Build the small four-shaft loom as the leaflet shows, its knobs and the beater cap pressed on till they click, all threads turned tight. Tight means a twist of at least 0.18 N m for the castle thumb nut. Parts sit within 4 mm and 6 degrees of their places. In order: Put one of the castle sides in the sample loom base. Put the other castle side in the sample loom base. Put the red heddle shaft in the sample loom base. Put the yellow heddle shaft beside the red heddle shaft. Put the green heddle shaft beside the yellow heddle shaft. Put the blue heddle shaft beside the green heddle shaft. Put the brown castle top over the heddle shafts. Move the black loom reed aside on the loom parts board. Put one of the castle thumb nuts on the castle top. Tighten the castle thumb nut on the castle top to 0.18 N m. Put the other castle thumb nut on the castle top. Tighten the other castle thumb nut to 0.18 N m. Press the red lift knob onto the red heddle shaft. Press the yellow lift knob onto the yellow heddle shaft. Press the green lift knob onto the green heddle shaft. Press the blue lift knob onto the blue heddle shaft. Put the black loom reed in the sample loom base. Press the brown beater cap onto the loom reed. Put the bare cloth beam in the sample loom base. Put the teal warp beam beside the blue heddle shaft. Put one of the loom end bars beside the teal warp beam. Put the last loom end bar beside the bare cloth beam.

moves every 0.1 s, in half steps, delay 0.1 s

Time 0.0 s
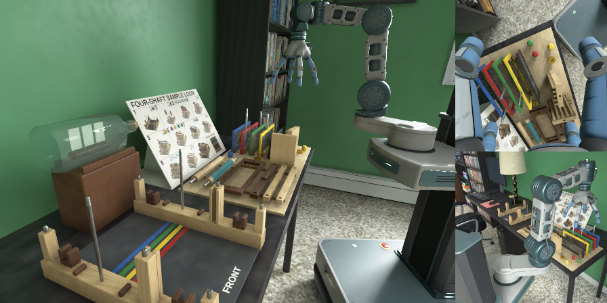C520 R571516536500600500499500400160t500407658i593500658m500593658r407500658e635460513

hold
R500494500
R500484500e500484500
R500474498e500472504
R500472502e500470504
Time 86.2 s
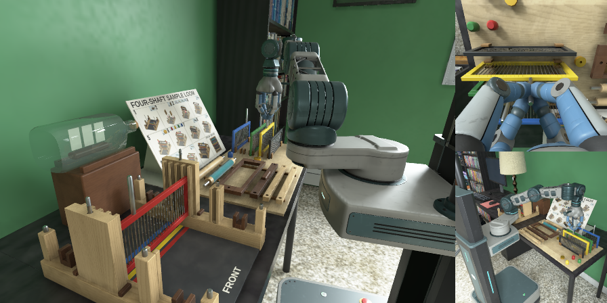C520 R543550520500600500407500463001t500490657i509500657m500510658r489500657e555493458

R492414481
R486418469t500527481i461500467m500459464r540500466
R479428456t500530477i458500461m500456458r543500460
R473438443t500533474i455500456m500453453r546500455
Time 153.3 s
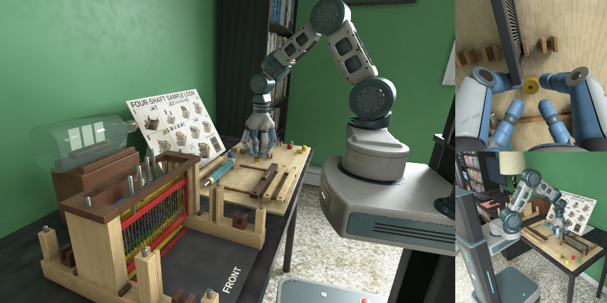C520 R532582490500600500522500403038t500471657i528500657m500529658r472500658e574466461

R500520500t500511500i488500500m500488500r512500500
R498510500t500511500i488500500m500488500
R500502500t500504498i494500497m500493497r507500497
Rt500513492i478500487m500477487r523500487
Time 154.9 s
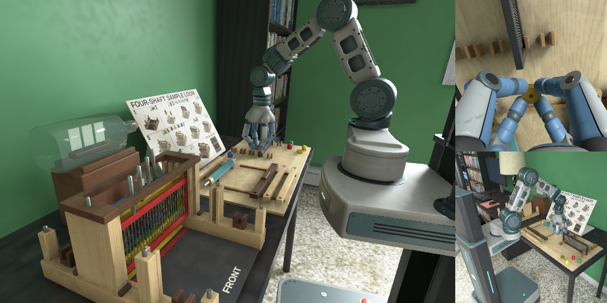C520 R531572488500600500522500403018t500481655i519500656m500519657r481500657e579462457

R474432451500490498500
R468444437500484498500
R463456428500480500500
R458466416498478500500
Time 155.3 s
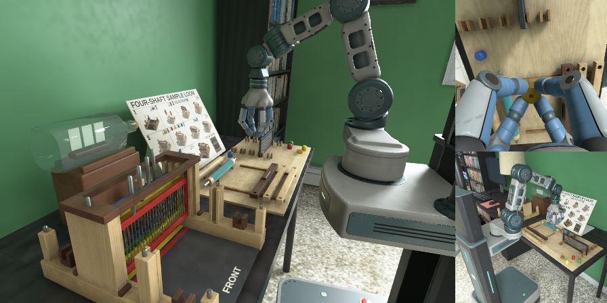C520 R526557478500600501529501404018t500481655i519500656m500519657r481500657e583458450

R453472407498478498500
R448478403500478500500
R450482401500480500500
R452482399498480500500
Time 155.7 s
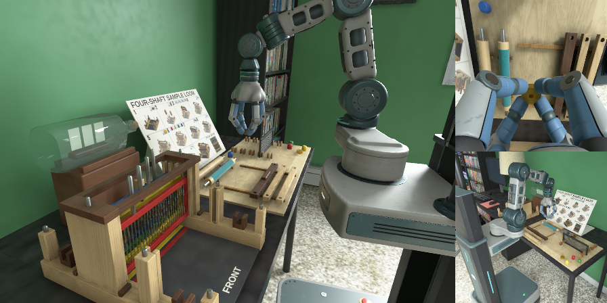C520 R516551459500600501544501410018t500481655i519500656m500519657r481500657e580456445

R450482399498478500500
R448482399500478500500
R448482399500478500500
R448480399498478500500e451512474
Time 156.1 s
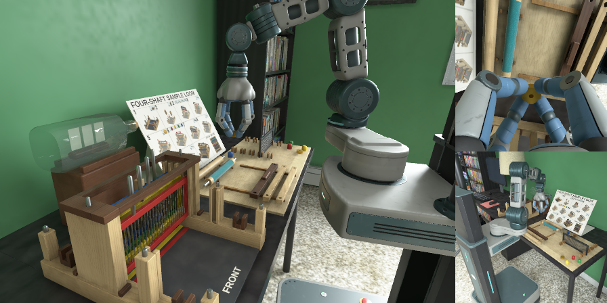C520 R505547438500600501557501418018t500481655i519500656m500519657r481500657e573456441

R450480399498480500500t500529481m500455460r546500460
R452482399500480500500
R448482399500478500500
R448482399498478500500
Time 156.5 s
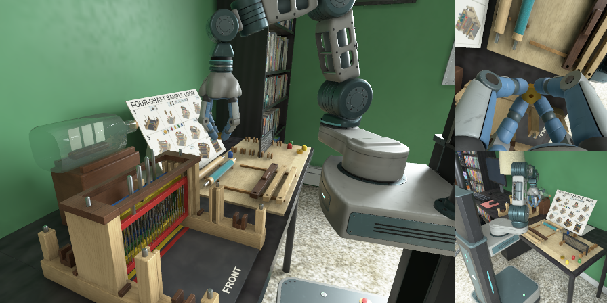C520 R494543416500600501569500428018t500481655i519500656m500519657r481500657e561458434

R450482401498478500500
R450482399500480500500
R450482399500480500500
R450482399500480502500e439526443
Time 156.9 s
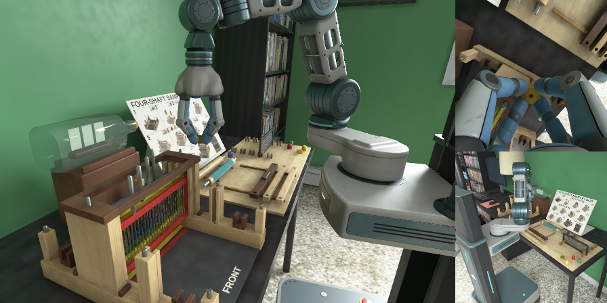C520 R483539395500600500580500440018t500481655i519500656m500519656r481500657e547461425

R448482401500478502500
R450482399498478500500
R448482397498478500500
R450482399500480502500
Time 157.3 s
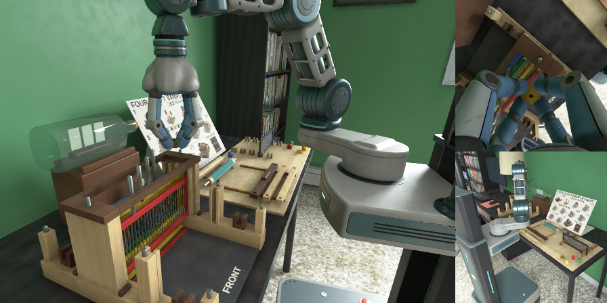C520 R472535373500600500588500453018t500481655i519500656m500519656r481500657e533466412

R450482399500480502500
R450482399500478500500e430556418
R450482401500478500500e429560412
R453488407500480502500e439546410
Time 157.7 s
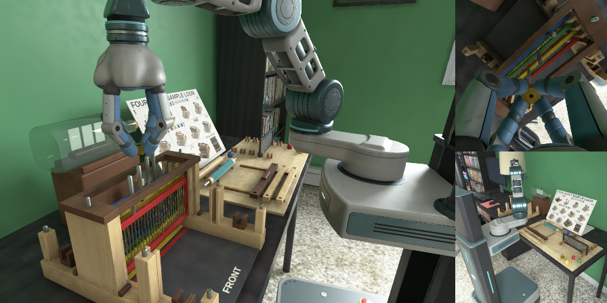C520 R461531352501600500595500467018t500481655i519500656m500519656r481500657e519475394

R458498412498480502500e452538413
R466514434498484500500
R477530458
R487536477500498502500e488526485
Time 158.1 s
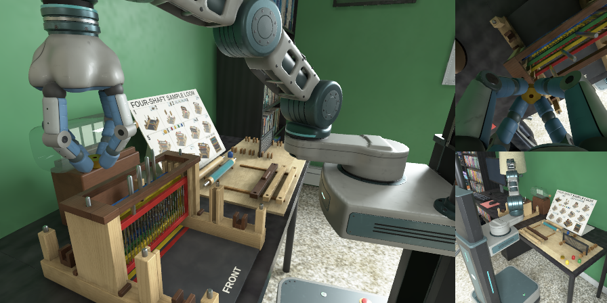C520 R452531334501600500598499481018t500481655i519500656m500519656r481500657e508484376

R495538491e494522501
R498528498
R500514500
hold
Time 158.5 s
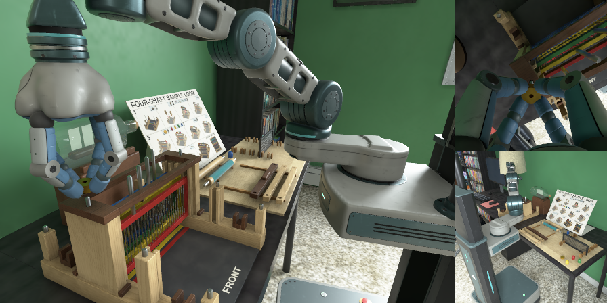C520 R450538331500600500598500482018t500481655i519500656m500519656r481500657e506488374

hold
hold
hold
R500504502498500500500
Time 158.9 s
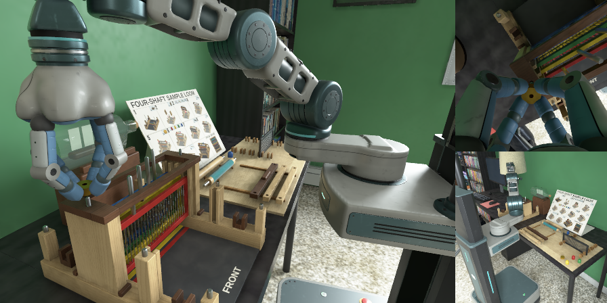C520 R450538331500600500598500482018t500481655i519500656m500519656r481500657e506488374

R500508504498502498500t500528482r546500459
R500510502e502506496
R500512500e500504498
R500512500e500504500
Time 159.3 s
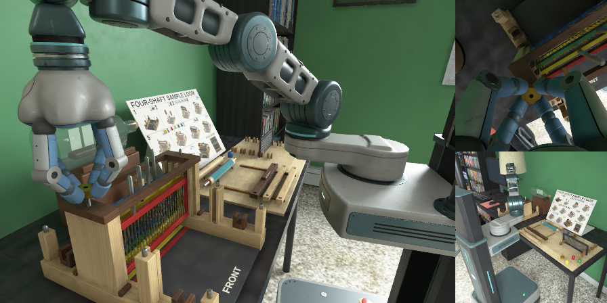C520 R450540331501600499598499481018t500481655i519500656m500519656r482500656e506489374

R500512502e500506502
R500510500e500508502
R500506500e500506502
Re500500500
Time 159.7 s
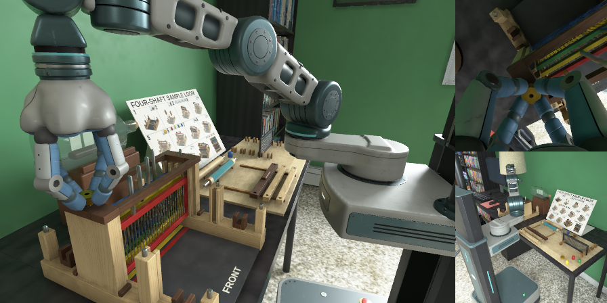C520 R450543331501600499598499481018t500481655i519500656m500519656r482500656e506491374

hold
hold
hold
hold
R500500500500544500500
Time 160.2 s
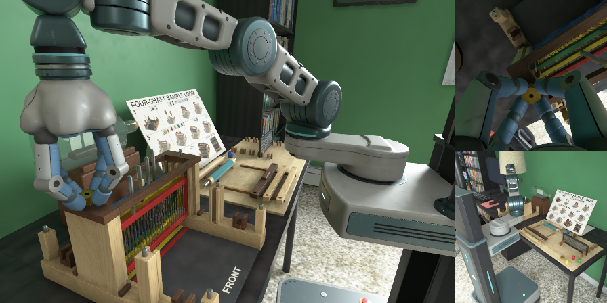C520 R450543331501600499598499481018t500481655i519500656m500519656r482500656e506491374

R500500500500588500500
R500500500500606500500
R500500500502606500500
R500500500502606500500e507484471
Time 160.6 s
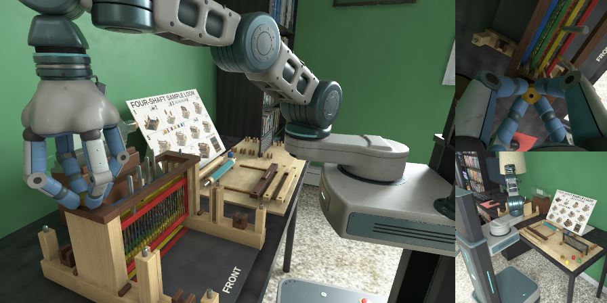C520 R450543331501600498570498428018t500481655i519500656m500519656r482500656e507490373

R500500500502606498500
R500500502502604498500
R500500500502604500500
R500500500502606500500
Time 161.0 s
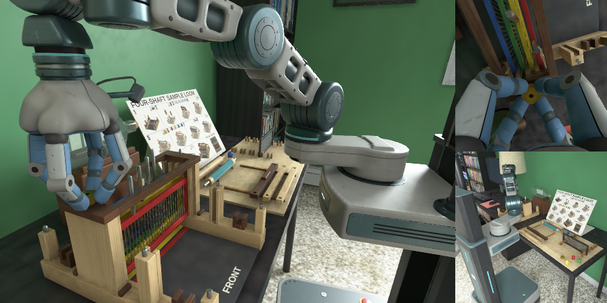C520 R450543331501600499499499400018t500481655i519500656m500519656r482500656e508488367

R500500500502606498500
R500500500502606498500
R500500500502606498500e496496464
R500498500502606498500
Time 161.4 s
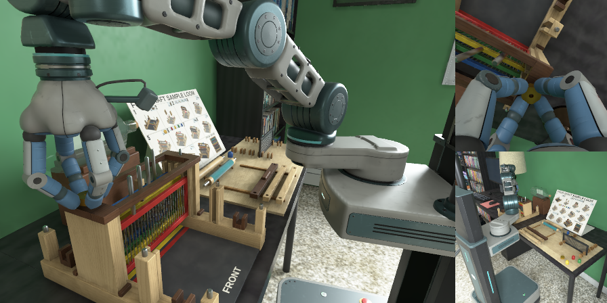C520 R450543331501600499429500430018t500481655i519500656m500519656r482500656e507487361

R500498500502604500500
R500498500500604500500
R500498500500606498500
R500498500500606498500
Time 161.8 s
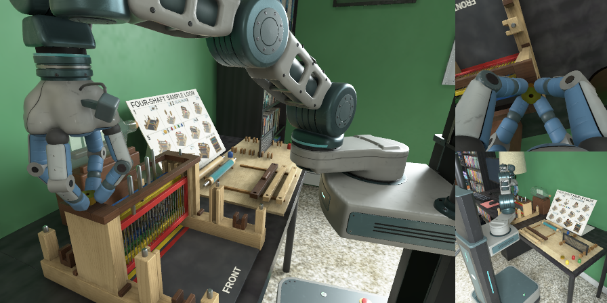C520 R450543331500600499400500500018t500481655i519500656m500518656r482500656e507487355

R500498500502604498500
R500498500500604498500
R500498500500606500500
R500498500500606500500
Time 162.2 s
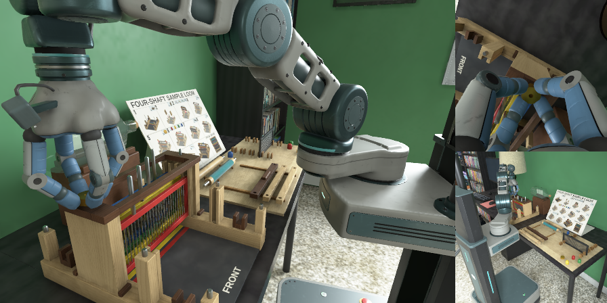C520 R450543331501600499429501570018t500481656i519500656m500518656r482500656e507486351

R500498500500606500500
R500498500500606498500
R500498500500606498500
R500496500500606500500
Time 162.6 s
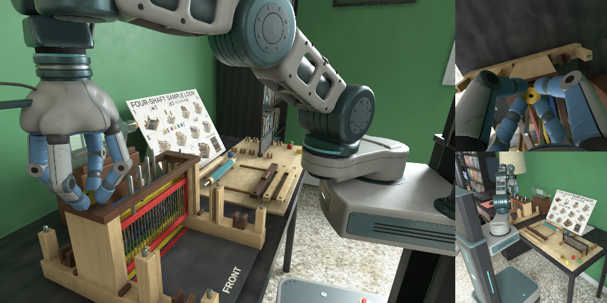C520 R450543331501600499499501600018t500481656i519500656m500518656r482500656e508486349

R500496500500606500500
R500496500500608500500
R500496500500608500500
R500496500500606500500
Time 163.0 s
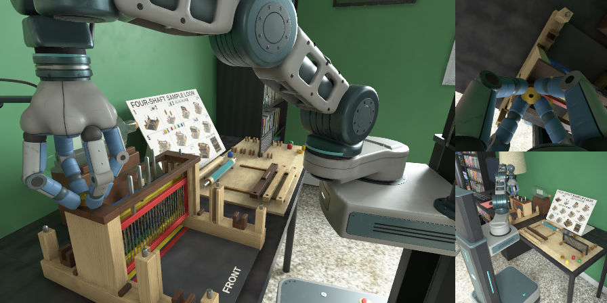C520 R450543331501600499570500571018t500481655i519500656m500519656r482500656e508486348

R500496500500602498500t500521488i463499473m500463472r538499471
R500496502500580498500t500508497i486500493m500486493r515500493
R500496502500554500500t500499500i501500500m500501500r499500500
R500496502500528502500t500497500i503500500m500503500r497500500
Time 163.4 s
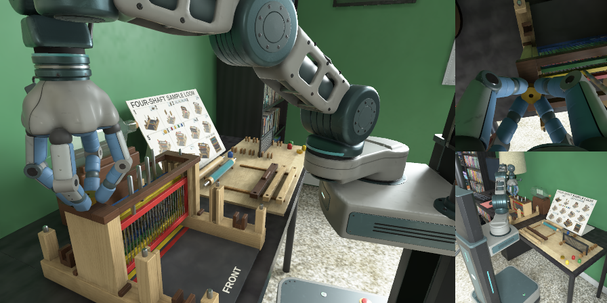C520 R450543331501600499599499515020t500480656i520500656m500519657r481500657e508486348

Rt500495499i505500499m500504499r496500499
Rt500492500i508500500m500509500r491500499
R500500500t500493501r491500500
Ri505500501m500506501r494500501
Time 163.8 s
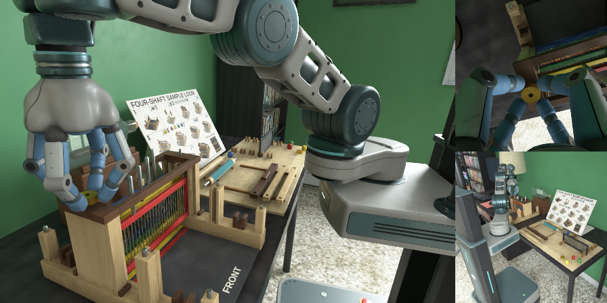C520 R450542332500600499600500507034t500473656i526500656m500526657r474500656e508486348

hold
R500500500500476500500t500499501
R500500500500436500500
R500500500500406500500
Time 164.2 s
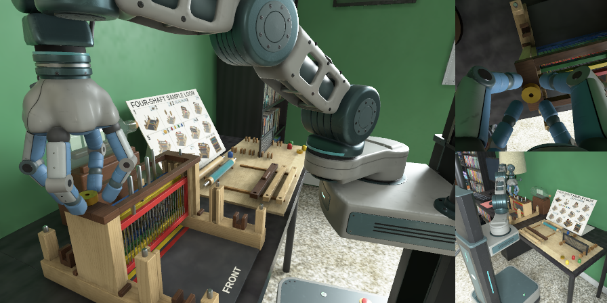C520 R450542331501600499598500519041t500470657i529500657m500530657r470500657e508486348

R500500500498394500500
R500500500498394500500
R500500502498394502500
R500500502500394502500
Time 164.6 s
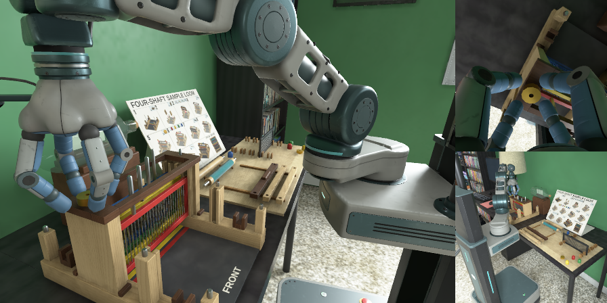C520 R450542331501600499558500582041t500470658i529500657m500530657r470500657e508486348

R500500500500394502500
R502500500500394500500
R500500500498394500500
R500500502498394500500
